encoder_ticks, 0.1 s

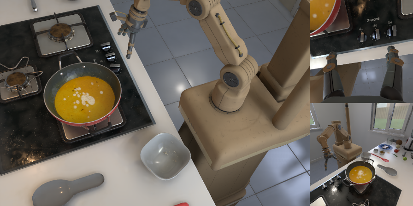R joints 64 40 75 3 68 6, 301 -338 137, 35 0 -94, -15 -99 -5, 106, tips 0 -64 122, 10 63 123, -10 63 123. Torso joints 522. Camera 563 442 948, -26 -50 -82, -92 39 6
2779,2506,2898,2084,2818,2114,106,0,-64,122,10,63,123,-10,63,123,522

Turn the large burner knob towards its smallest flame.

done
